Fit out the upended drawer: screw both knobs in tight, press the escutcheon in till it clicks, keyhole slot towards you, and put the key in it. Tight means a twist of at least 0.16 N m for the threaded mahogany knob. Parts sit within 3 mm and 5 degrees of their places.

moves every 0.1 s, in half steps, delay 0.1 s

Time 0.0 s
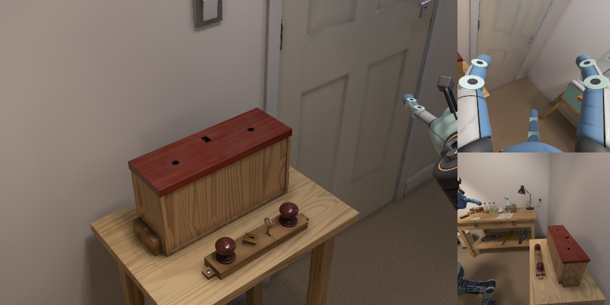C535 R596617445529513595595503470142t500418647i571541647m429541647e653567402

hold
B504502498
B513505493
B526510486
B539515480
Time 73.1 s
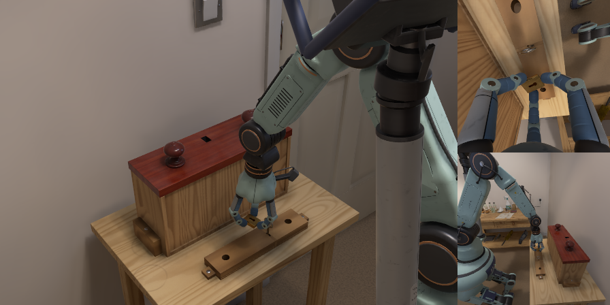C535 R512706484490599510461505408028t500478646i519511646m481511646e560576441

R504414498502584525500t500506497m507494496
R502416499501584526500
R501418502498582529500
R497424508495582533500m507494497
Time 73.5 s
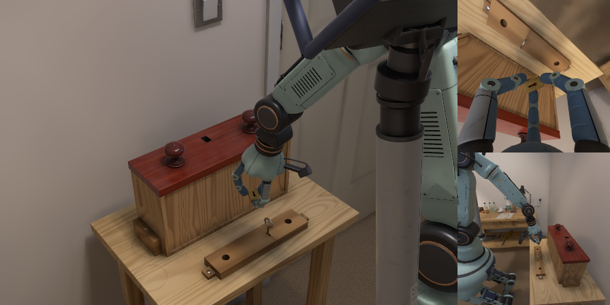C535 R512687484479596521414492449028t500478646i519511646m481510646e574569428

R493434514493580534500
R485444524487580530500
R478452534481580526500
R471462543473582518500
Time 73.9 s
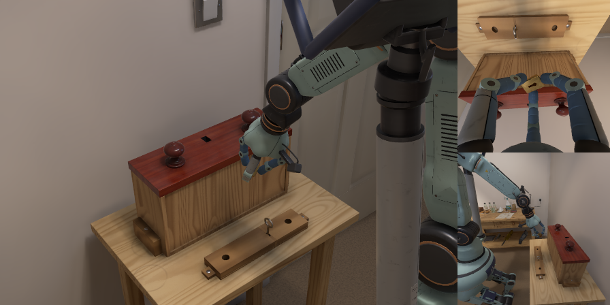C535 R509674490472592527405469509028t500478646i518511646m481510646e579567423

R468472551468580512500
R461482561468582507500
R456490568469582505500
R452496574470582502500
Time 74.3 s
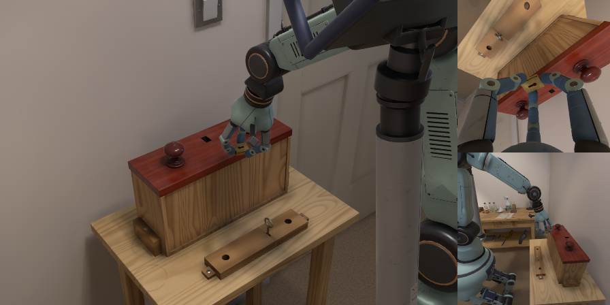C535 R503670500480596520427472562028t500478646i518511646m481510646e568571434

R449500577474584501500
R449502577477586497500
R450502575479586496500
R450506575482584495500
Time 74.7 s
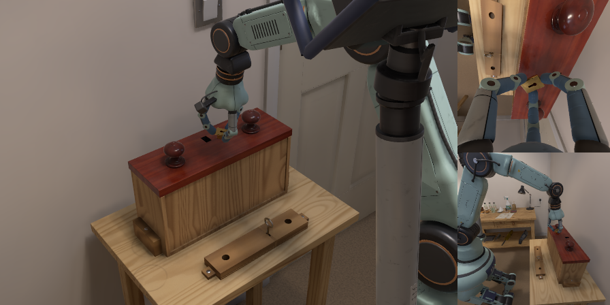C535 R492670517491599509480489597028t500478646i518511646m481510646e553585452

R456512568484580494500
R470518546489564494500
R485520524493544494500
R494510507498522496500
